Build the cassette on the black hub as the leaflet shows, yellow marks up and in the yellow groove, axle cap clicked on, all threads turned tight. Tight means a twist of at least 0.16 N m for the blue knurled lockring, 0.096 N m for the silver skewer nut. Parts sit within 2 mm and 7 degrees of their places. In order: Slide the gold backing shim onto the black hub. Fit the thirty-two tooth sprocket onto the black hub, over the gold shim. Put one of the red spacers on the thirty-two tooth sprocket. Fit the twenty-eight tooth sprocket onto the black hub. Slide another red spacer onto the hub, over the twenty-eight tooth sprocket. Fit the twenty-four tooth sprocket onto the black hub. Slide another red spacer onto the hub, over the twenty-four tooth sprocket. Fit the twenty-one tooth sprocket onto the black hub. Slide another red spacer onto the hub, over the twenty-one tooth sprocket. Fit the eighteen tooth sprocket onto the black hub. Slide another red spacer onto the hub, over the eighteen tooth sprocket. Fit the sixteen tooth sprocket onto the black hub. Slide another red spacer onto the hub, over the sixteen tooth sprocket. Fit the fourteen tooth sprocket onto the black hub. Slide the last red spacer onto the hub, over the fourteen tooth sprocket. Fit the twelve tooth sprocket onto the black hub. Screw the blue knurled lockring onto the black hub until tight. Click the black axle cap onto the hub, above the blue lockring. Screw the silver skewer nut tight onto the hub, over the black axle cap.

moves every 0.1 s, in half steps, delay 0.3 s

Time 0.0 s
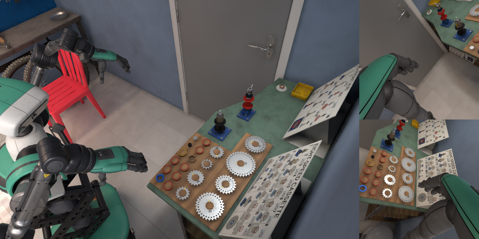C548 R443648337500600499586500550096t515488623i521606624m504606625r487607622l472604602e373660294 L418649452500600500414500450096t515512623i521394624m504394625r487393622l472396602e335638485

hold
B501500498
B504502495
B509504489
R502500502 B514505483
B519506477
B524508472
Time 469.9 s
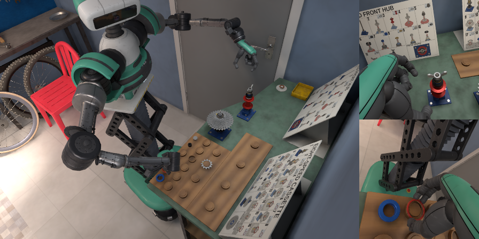C548 R459740393500600502457498590036t515521624i524571625m506573625r490540563l479539557e411643354 L562688494481591462412500547040t515491617i515415618m506457575r491460566l479461560e489662581

R539420533r500501497l500500498
R563438549t500506499i500497500m500496499l500500498
R579452562t499493502i501503501m500502501r500500505l500499504
R582460565500500500500
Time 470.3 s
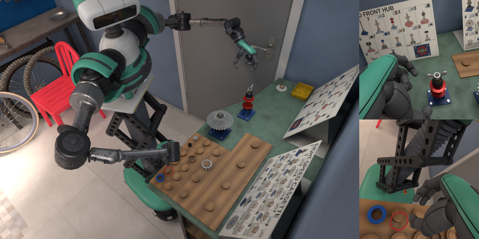C548 R461727395500600502457498590024t516528623i523567624m506568624r490540561l479540555e406640353 L562688494481591462412501547040t515491617i515415618m506457575r491460566l479461560e489662581

R582464567e591486515
R580464566r500500502l500500503e590484521
R580464566r500500502e587486527
R578464566e584490532
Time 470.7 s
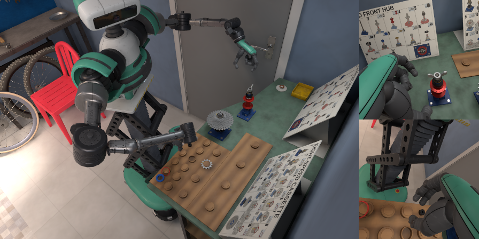C548 R478715408499600501457498590028t515526624i524568625m506568625r490540564l478539558e420639354 L562688494481591462412500547040t515491617i515415618m506457575r491460566l479461560e489662581

R580464566e581490538
R582466567e581494546
R582470567e579490552
R582478567
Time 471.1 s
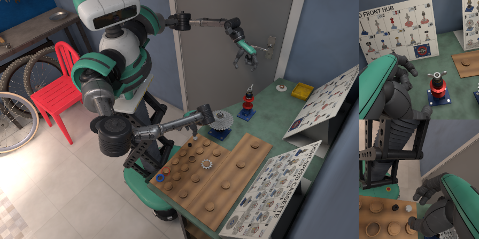C548 R494708421499600501457498590030t514524625i524569625m506569625r490540566l478539560e439636360 L562688494481591462412501547040t515491617i515415618m506457575r491460566l479461560e489662581

R584486567
R582494567
R569508558e559510569
R553522545
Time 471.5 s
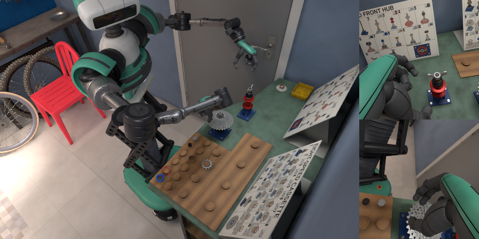C548 R512702435499600502457498590030t514524625i524569625m506569625r490540566l478539560e456634371 L562688494481591462412500547040t515491617i515415618m506457575r491460566l479461560e489662581

R534536528
R520546514
R508546503
R502540498
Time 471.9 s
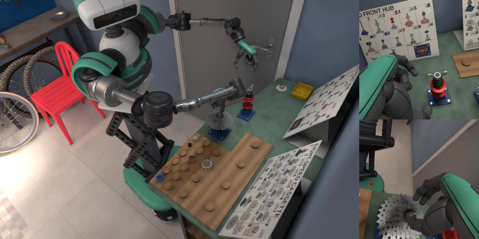C548 R525704446499600502457498590030t514524625i524569625m506569625r490540566l478539560e469637385 L562688494481591462412500547040t515491617i515415618m506457575r491460566l479461560e489662581

R500524498
R500510500500500500500
hold
hold
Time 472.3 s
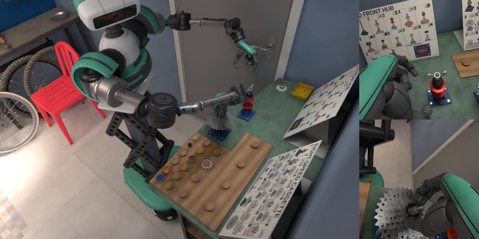C548 R527713447499600502457498590030t514524625i524569625m506569625r490540566l478539560e471643389 L562688494481591462412501547040t515491617i515415618m506457575r491460566l479461560e489662581

R498498500 L500498500
R497488504e487552496 L500488500e497508491
R499474504e473598506 L500476500e495512483
R500470498e469604525 L500470500e493508479
R501478496e475584540 L498478500e493510479
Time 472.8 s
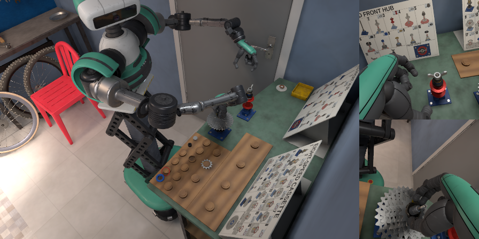C548 R527714447499600502457498590030t514524625i524569625m506569625r490540566l478539560e471643389 L562688494481591462412500547040t515491617i515415618m506457575r491460566l479461560e489662581

Re483562540 Le497516483
R500502500 L500502502
hold
R502500500500500500500
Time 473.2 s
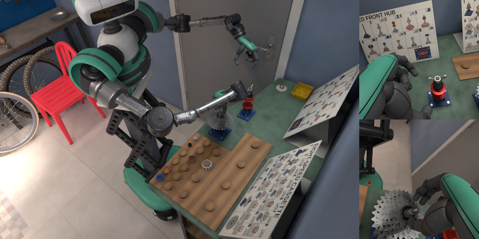C548 R527709447499600502457498590030t514524625i524569625m506569625r490540566l478539560e466661393 L562683494481590462412501547040t515491617i515415618m506457575r491460566l479461560e488664577

hold
R498498500i500502501
Rt501494501i499509502m500494497
Rt500482502i497518502m499480481
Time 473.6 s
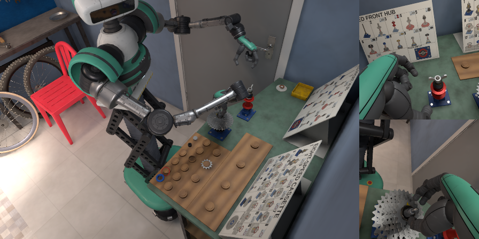C548 R527709447499600502457498590030t514524625i524569625m506569625r490540566l478539560e465666396 L562683494480591462412500547040t515491617i515415618m506457575r491460566l479461560e488666576

Rt500474501i493530499m499477465
Rt501474498m500484461
Rt501482497i495514497m501494470
Rt500488497i497507497m501498487
